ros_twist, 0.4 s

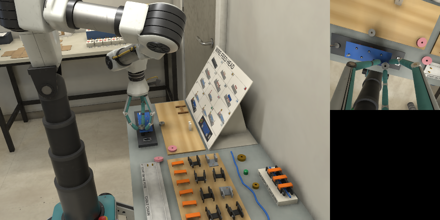R 314 -32 60, 0 0 -100, -26 -97 0, 31, tips 0 -22 199, 19 10 200, -19 11 200. Camera 279 -1098 715, 11 87 -49, 99 -15 -5

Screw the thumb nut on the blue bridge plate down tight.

twist: {linear: {x: -0.001, y: -0.003, z: 0.001}, angular: {x: 0.00, y: 0.00, z: -0.16}}
gripper: {position: 0.020}
thumb: {thumb_x: 0.000, thumb_y: 0.013, thumb_z: 0.000}
index: {index_x: -0.014, index_y: -0.008, index_z: 0.000}
middle: {middle_x: 0.012, middle_y: -0.007, middle_z: 0.000}
